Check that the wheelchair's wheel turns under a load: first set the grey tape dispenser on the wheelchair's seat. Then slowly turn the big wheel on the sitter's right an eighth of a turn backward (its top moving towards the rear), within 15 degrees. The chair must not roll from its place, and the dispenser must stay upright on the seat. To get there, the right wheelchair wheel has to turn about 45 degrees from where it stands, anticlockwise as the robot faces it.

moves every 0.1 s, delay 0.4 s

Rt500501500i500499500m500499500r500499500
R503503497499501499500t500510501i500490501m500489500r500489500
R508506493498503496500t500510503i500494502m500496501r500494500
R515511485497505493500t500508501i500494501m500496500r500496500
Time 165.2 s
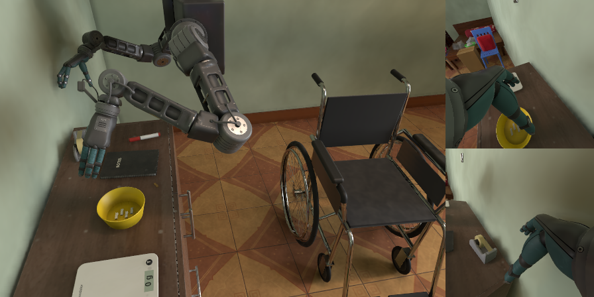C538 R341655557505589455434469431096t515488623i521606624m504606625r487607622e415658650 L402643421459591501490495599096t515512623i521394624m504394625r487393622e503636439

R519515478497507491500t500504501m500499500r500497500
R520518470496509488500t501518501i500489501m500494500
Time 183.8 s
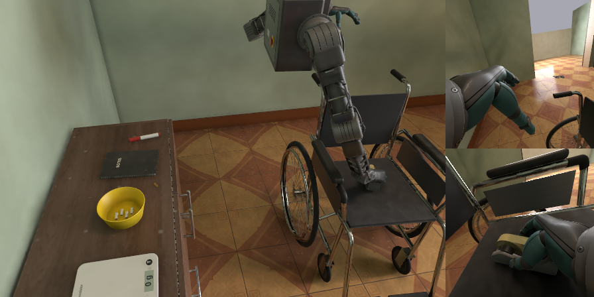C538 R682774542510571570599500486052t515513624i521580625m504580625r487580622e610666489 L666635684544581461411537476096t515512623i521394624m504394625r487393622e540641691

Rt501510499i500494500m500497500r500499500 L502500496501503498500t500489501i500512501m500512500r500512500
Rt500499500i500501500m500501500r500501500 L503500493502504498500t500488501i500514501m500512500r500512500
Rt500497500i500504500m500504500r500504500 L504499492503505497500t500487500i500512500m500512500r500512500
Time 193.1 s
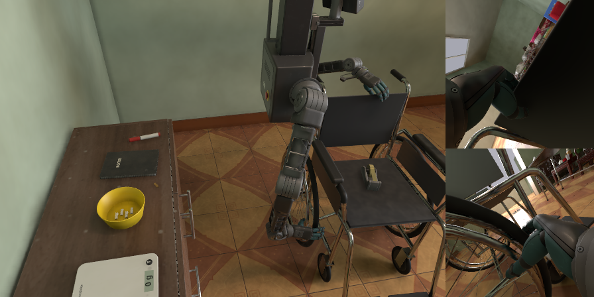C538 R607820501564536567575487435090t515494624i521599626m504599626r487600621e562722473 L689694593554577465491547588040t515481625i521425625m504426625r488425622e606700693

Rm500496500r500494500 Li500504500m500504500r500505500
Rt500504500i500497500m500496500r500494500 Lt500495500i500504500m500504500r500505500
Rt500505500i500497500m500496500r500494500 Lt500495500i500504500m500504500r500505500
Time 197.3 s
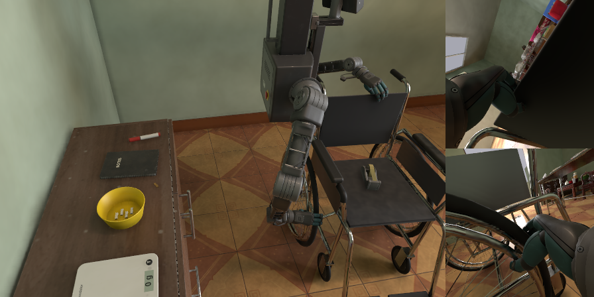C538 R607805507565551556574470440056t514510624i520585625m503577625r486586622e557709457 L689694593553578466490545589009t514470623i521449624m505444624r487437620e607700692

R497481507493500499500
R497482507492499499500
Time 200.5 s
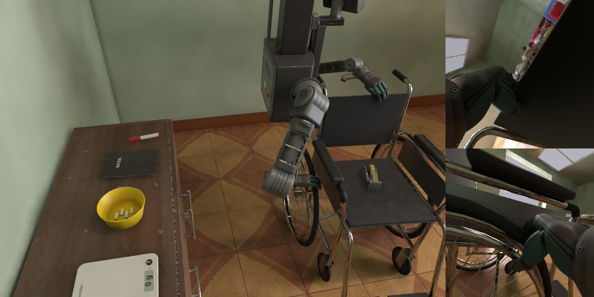C538 R605777529569569523572439466056t517510624i521584625m504577625r488586621e546703457 L689694593553577465491546588008t511467623i521447625m505442625r488435621e606700693

Rt500536493i500486500m500488498 Lt507471488i498519490
R497501498t499518498i500493500m500494499r500497500 Lt503486496i499510496m500505498r500503499
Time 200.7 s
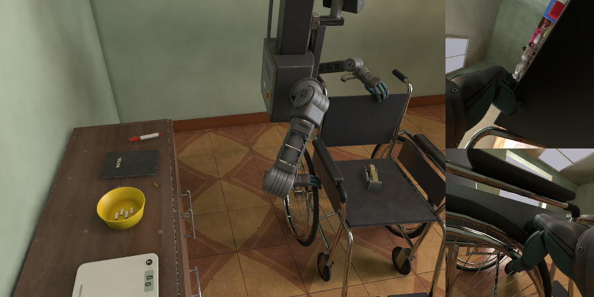C538 R605777529569568523572439466056t516509624i521584625m504576625r487585621e546703457 L689694593554577465491546588008t511467623i521447625m505442624r488436621e606700693

Rt500499500i500500501m501500500r500501500 Lt500501500i500499500m500499500r500499500
Rt500498500i500502500m500502500r500502500 Lt500502500i500498500m500498500r500497500
Rt500496500i500503500m500504500r500504500 Lt500504500i500496500m500496500r500496500
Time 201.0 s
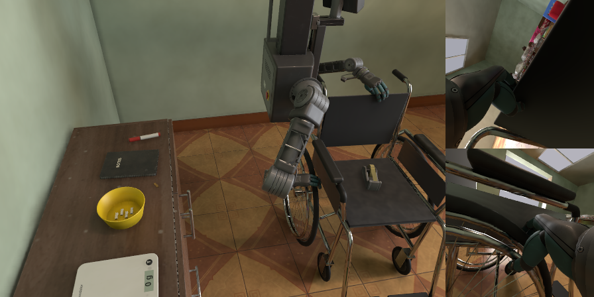C538 R606777529569568523571439466056t516509624i521584625m504576625r487585621e546703457 L689694593554577465491546588008t511467623i521447625m505442624r488436621e606700693

Rt499491500i500510500m500514500r500511500 Lt502511500i500483500m500490500r500490500
Rt499484500i499515500m500524499r500519500 Lt503519500i500474499m500483500r500484500
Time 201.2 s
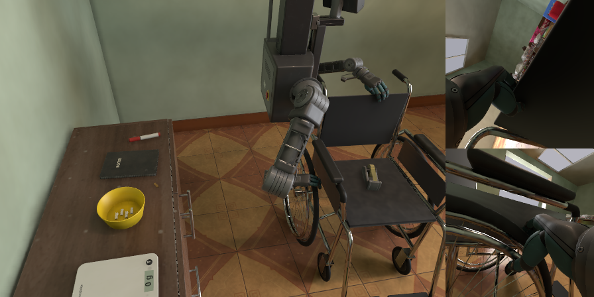C538 R606777529570568523571439466057t516509624i521585625m504577625r487586621e546703457 L689694593554577465491546588009t511468623i521447625m505442625r488436621e606700693

Rt499489500i499513499m500520499r500514500 Lt503513501i500480500m499484501r500488500
Ri500507499m500509499r500503500 Lm499491500r500496500
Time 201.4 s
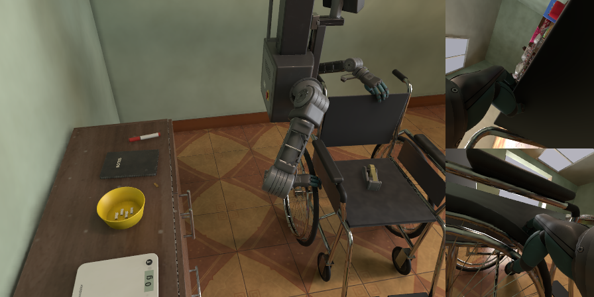C538 R605777529569568523571439466062t517506624i521588625m505579626r488587621e546703457 L689694593554577465491546588012t511470623i521445625m505440625r488433621e606699693

Rt499501500i500497500r500496500 Lt501500501i500499501
Ri501498500
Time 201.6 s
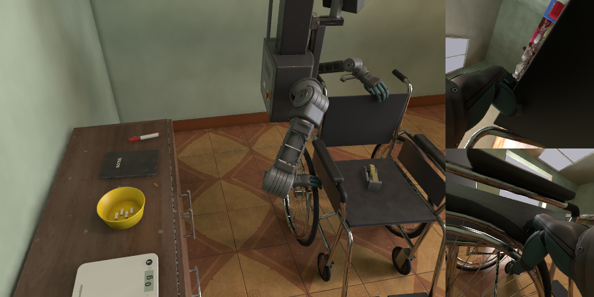C538 R605777529569569523572439466073t516502624i521594626m504586626r487594621e546703457 L689694593554577465491546588025t512475623i522436625m505434625r488428622e606700693

R496498498i501498499 L500495501t501499500
R490495494t500501500 L499486502
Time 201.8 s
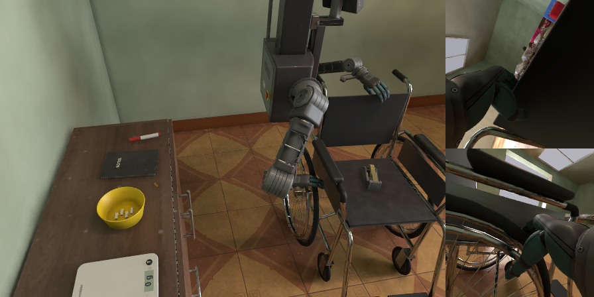C538 R605777529569569523572439466094t516493624i520603625m504601625r487605621e546703457 L688694593554577465491546588048t514485624i521421625m505423625r488419622e606700693

R483488490 L498476503
R479482486 L499469502
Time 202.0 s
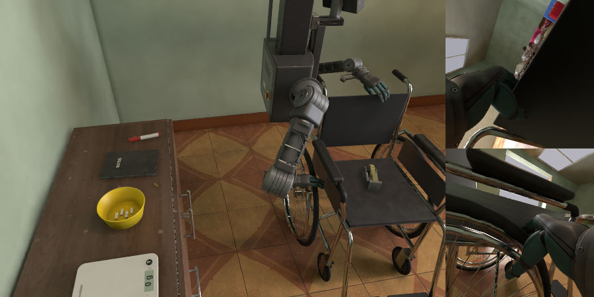C538 R605777529569568523572439466092t515493624i521601626m504600625r488601621e546703457 L689694593554577465491546588049t514485624i521421625m504422625r488421622e606700693

R479478483500501500500i500500501 L499467503
R480478483501502499500m500499501 L498467505
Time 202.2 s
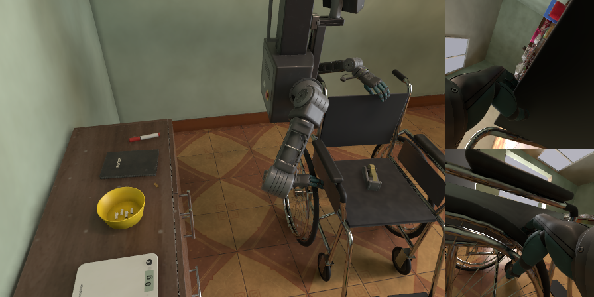C538 R604777528569569523572439466091t515493624i521599626m504600625r488600621e546703456 L689693593553577465491546588048t515485625i521422626m504422625r488421622e606699693

R482480485 L497471508
R484483488500501499500 L496477510501500500500
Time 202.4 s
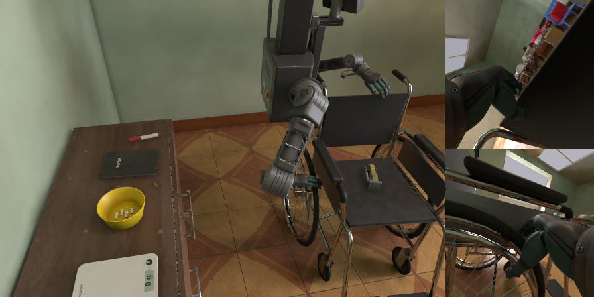C538 R600774526569569523572439466091t515494624i522599625m504600625r488600621e546700454 L688687594553577465491546588048t515484624i521422626m504422625r488421622e607698693

R488487490 L496485510
R492490493500501499500 L496490509501500500500
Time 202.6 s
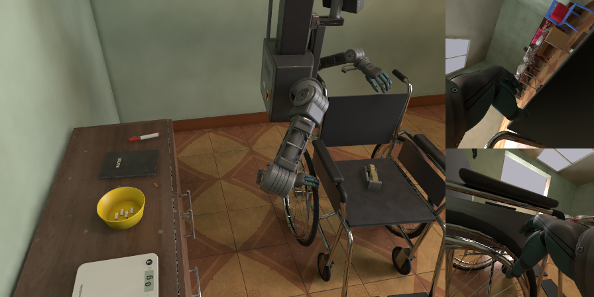C538 R596769522569569522572439465091t515494624i522600625m504600625r488600621e545696451 L688680594553577465491546588048t515484624i521422626m504422625r488421622e610696693

R496494496 L497495507
R498497498
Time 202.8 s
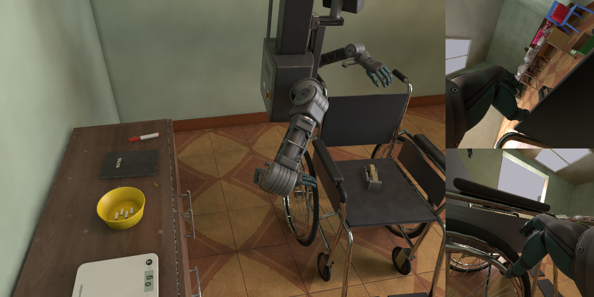C538 R592765519570568522571439464090t515494624i521599626m504599626r488600621e545692448 L687675596553577465491546588048t515484624i521422626m504422625r488421622e611693694

hold
hold
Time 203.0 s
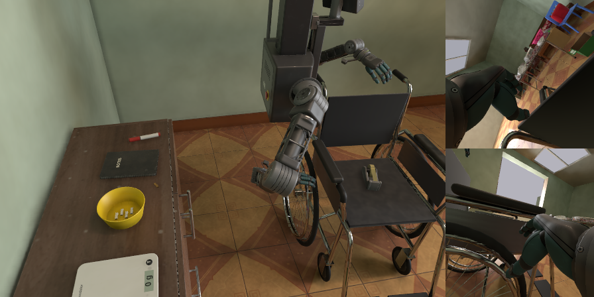C538 R590762517570568522570439464090t515494624i521599626m504599626r488600621e546689447 L686672598554577466491546589048t515484624i521422626m504422625r488421622e612691695

hold
hold
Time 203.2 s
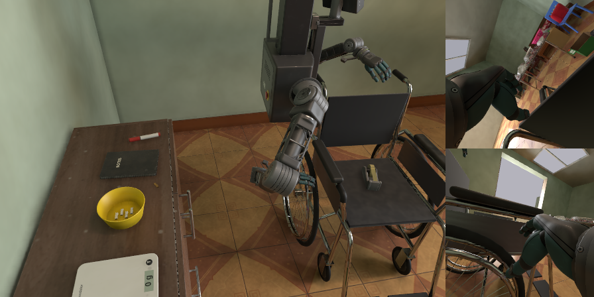C538 R589761516570568522570439463090t515494624i521599626m504599626r488600621e546688446 L686671600554577466491545589048t515485624i521422626m504422625r488421622e611690697

hold
hold
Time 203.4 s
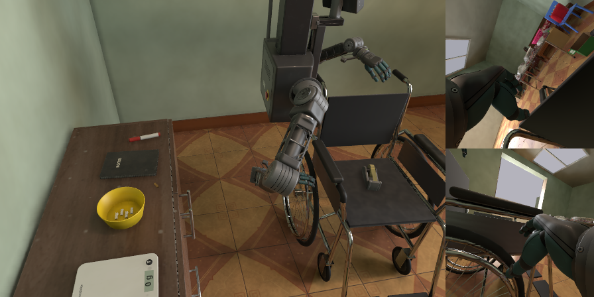C538 R589761516571568522570439463090t515494624i521599626m504599626r488600621e546688446 L686671600554577466491545589048t515485624i521422626m504422625r488421622e611690697

hold
hold
